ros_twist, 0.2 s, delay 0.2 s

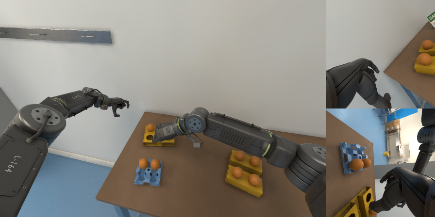R 542 56 125, 52 23 -82, -39 92 1, 36, tips 13 6 105, 13 73 106, 5 37 62, -8 34 56, -18 33 50. L 727 285 110, 12 -27 -96, -84 48 -24, 38, tips 12 -5 96, 13 -74 97, 5 -37 63, -8 -34 56, -18 -33 50. Base. Camera 143 10 569, 81 8 -58, 10 -100 0

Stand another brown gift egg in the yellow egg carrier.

right_twist: {linear: {x: -0.119, y: 0.015, z: -0.058}, angular: {x: -0.01, y: -0.02, z: 0.66}}
right_gripper: {position: 0.035}
right_thumb: {thumb_x: 0.000, thumb_y: 0.000, thumb_z: 0.000}
right_index: {index_x: 0.000, index_y: 0.000, index_z: 0.000}
right_middle: {middle_x: 0.000, middle_y: 0.000, middle_z: 0.000}
right_ring: {ring_x: 0.000, ring_y: 0.000, ring_z: 0.000}
right_little: {little_x: 0.000, little_y: 0.000, little_z: 0.000}
left_twist: {linear: {x: 0.000, y: 0.000, z: 0.000}, angular: {x: 0.00, y: 0.00, z: 0.00}}
left_gripper: {position: 0.038}
left_thumb: {thumb_x: 0.000, thumb_y: 0.000, thumb_z: 0.000}
left_index: {index_x: 0.000, index_y: 0.000, index_z: 0.000}
left_middle: {middle_x: 0.000, middle_y: 0.000, middle_z: 0.000}
left_ring: {ring_x: 0.000, ring_y: 0.000, ring_z: 0.000}
left_little: {little_x: 0.000, little_y: 0.000, little_z: 0.000}
cmd_vel: {linear: {x: 0.000, y: 0.000}, angular: {z: 0.00}}
